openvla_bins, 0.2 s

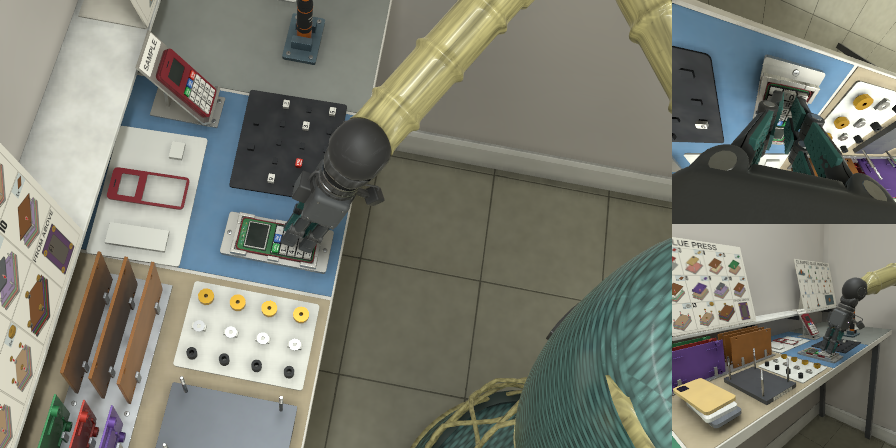R -55 16 1532, -38 52 77, -13 79 -60, 13. Base. Camera 2245, 5 -41 -91

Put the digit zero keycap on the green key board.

129 127 128 128 128 128 16 128 128 128
